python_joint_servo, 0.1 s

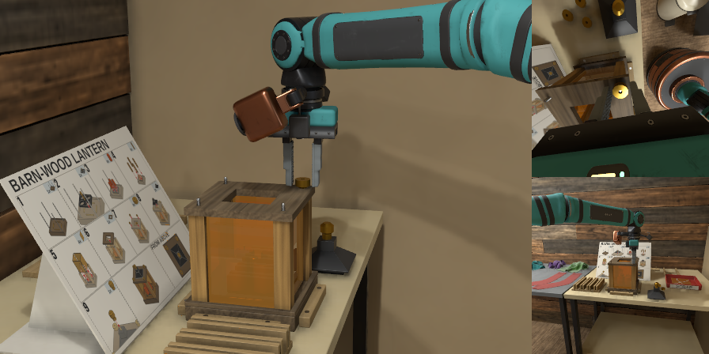R joints 28 3 92 0 85 -131, 617 -300 205, 1 0 -100, -97 -23 0, 33. Camera 160 847 518, 40 -88 -24, -91 -41 -2
arm.servo_j([0.495, 0.055, 1.598, 0.001, 1.480, -2.294])
arm.gripper.move(0.033)

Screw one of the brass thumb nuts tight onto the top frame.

arm.servo_j([0.497, 0.056, 1.598, 0.004, 1.481, -2.673])
